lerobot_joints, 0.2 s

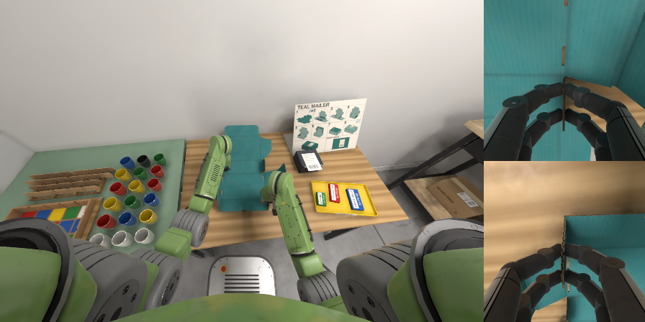R joints -14 -38 55 90 138 116 64, 408 -128 72, 21 0 -98, -1 100 0, 0, tips 19 -7 146, 18 5 146, -18 4 145, -18 -8 145. L joints -14 6 32 67 134 114 67, 581 108 75, 24 9 -97, -5 100 8, 0, tips 18 5 145, 18 -6 146, -18 -6 146, -18 6 146. Torso joints 761. Base. Head 0 54. Camera 105 0 798, 58 0 -81, 0 -100 0
{"right_j1.pos": -14.2, "right_j2.pos": -38.2, "right_j3.pos": 55.0, "right_j4.pos": 90.0, "right_j5.pos": 138.3, "right_j6.pos": 116.4, "right_j7.pos": 64.0, "right_grip.pos": 0, "right_thumb_x.pos": 18.5, "right_thumb_y.pos": -6.6, "right_thumb_z.pos": 145.5, "right_index_x.pos": 18.4, "right_index_y.pos": 5.4, "right_index_z.pos": 145.8, "right_middle_x.pos": -18.4, "right_middle_y.pos": 4.3, "right_middle_z.pos": 145.3, "right_ring_x.pos": -18.4, "right_ring_y.pos": -7.7, "right_ring_z.pos": 145.1, "left_j1.pos": -14.3, "left_j2.pos": 6.1, "left_j3.pos": 32.4, "left_j4.pos": 67.2, "left_j5.pos": 133.5, "left_j6.pos": 114.5, "left_j7.pos": 67.4, "left_grip.pos": 0, "left_thumb_x.pos": 18.3, "left_thumb_y.pos": 5.3, "left_thumb_z.pos": 145.3, "left_index_x.pos": 18.4, "left_index_y.pos": -6.5, "left_index_z.pos": 145.8, "left_middle_x.pos": -18.4, "left_middle_y.pos": -6.4, "left_middle_z.pos": 145.7, "left_ring_x.pos": -18.4, "left_ring_y.pos": 5.6, "left_ring_z.pos": 145.6, "t1.pos": 761.1, "forward.pos": 0.0, "left.pos": 0.0, "turn_left.pos": 0.0, "pan.pos": 0.1, "tilt.pos": 54.4}

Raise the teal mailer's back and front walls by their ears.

{"right_j1.pos": -12.5, "right_j2.pos": -31.7, "right_j3.pos": 59.3, "right_j4.pos": 79.0, "right_j5.pos": 133.8, "right_j6.pos": 127.4, "right_j7.pos": 56.8, "right_grip.pos": 0, "right_thumb_x.pos": 18.4, "right_thumb_y.pos": 23.1, "right_thumb_z.pos": 125.2, "right_index_x.pos": 18.4, "right_index_y.pos": -35.2, "right_index_z.pos": 113.9, "right_middle_x.pos": -18.4, "right_middle_y.pos": -35.3, "right_middle_z.pos": 113.3, "right_ring_x.pos": -18.4, "right_ring_y.pos": 32.5, "right_ring_z.pos": 115.0, "left_j1.pos": -17.2, "left_j2.pos": -1.6, "left_j3.pos": 31.7, "left_j4.pos": 76.4, "left_j5.pos": 133.5, "left_j6.pos": 105.6, "left_j7.pos": 75.3, "left_grip.pos": 0, "left_thumb_x.pos": 18.2, "left_thumb_y.pos": -24.3, "left_thumb_z.pos": 125.0, "left_index_x.pos": 18.4, "left_index_y.pos": 34.6, "left_index_z.pos": 113.4, "left_middle_x.pos": -18.4, "left_middle_y.pos": 33.9, "left_middle_z.pos": 114.2, "left_ring_x.pos": -18.4, "left_ring_y.pos": -33.9, "left_ring_z.pos": 114.3, "t1.pos": 760.9, "forward.pos": 0.0, "left.pos": -0.2, "turn_left.pos": 0.0, "pan.pos": 0.1, "tilt.pos": 54.4}
